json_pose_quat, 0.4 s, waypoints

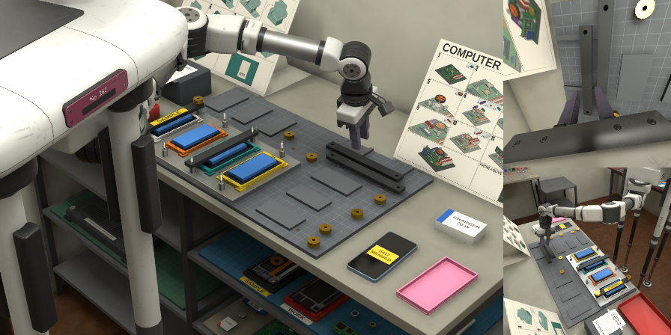R 781 -281 938, 22 -2 -97, -97 8 -22, 28. Base. Camera -774 -891 1929, 73 42 -54, 49 -87 -2
{"arm": {"position": [0.781, -0.281, 0.938], "rotation": [0.074, -0.673, 0.731, -0.084], "gripper": 0.028}, "base": [0.000, 0.000, 0.000]}

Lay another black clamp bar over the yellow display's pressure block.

{"arm": {"position": [0.788, -0.300, 0.908], "rotation": [0.080, -0.599, 0.790, -0.107]}}
